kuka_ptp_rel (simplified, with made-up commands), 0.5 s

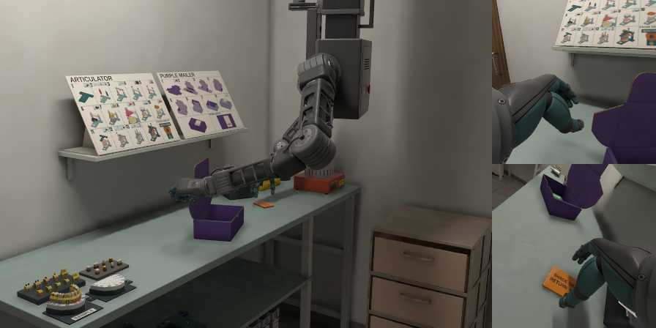R joints 45 70 -99 101 92 -9 -40, 372 -299 58, 0 1 -100, 60 80 1, 83, tips 15 -2 124, 24 96 125, 6 96 125, -10 40 66. L joints -23 54 -14 108 -47 -9 136, 478 313 181, 47 -55 -69, -88 -33 -33, 35, tips 15 -22 125, 23 -72 125, 6 -72 125, -10 -40 67. Torso joints 588. Base. Camera -300 1972 671, 31 -93 -20, -95 -32 0

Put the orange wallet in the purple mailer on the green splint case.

R: PTP_REL {A1 -1.32, A2 -0.27, A3 1.29, A4 -1.09, A5 5.25, A6 -0.48, A7 -6.08}
R: GRIP(83.1)
L: GRIP(34.8)
